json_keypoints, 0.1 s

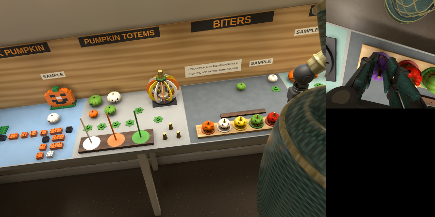R 419 -419 80, 0 1 -100, 47 88 0, 24. Base. Camera -132 529 1054, 67 -32 -67, -52 -85 -12
{"arm": {"points": [419.3, -419.4, 200.0, 408.6, -437.8, 79.9, 429.2, -399.2, 80.1]}, "base": [0.0, 0.0, 0.000]}

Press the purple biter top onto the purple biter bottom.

{"arm": {"points": [419.8, -419.2, 216.4, 408.7, -437.8, 96.4, 429.5, -398.7, 96.5]}, "base": [-0.2, 0.0, 0.000]}
